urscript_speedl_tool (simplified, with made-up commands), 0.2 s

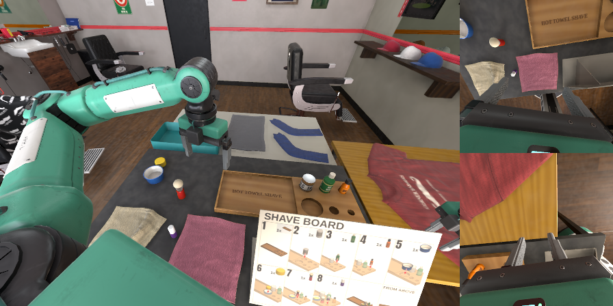R 647 560 235, 0 100 0, -6 0 -100, 45. L -64 328 356, 0 100 0, 89 0 -45, 110. Base. Head 27 41. Camera 699, 0 66 75, 100 0 0

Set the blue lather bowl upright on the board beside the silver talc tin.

right: speedl(in_tool([0.000, 0.000, 0.000, 0.00, 0.00, 0.00]), a=5)
right: rq_move(151)
left: speedl(in_tool([0.003, -0.021, 0.002, 0.00, 0.00, 0.00]), a=5)
left: rq_move(0)
set_base([0.000, 0.000, 0.00])
set_head([0.00, 0.00])
